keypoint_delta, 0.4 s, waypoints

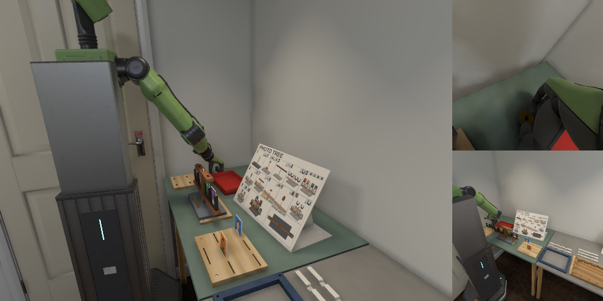R -78 555 1383, -1 100 1, 77 0 64, 11, tips 18 28 107, 17 64 108, 6 44 67, -10 42 59. Base. Camera 558, -1 28 96, 100 3 0

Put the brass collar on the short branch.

R495417473522502519508499501t500509496i502490495m500500496r500501498 B500500500
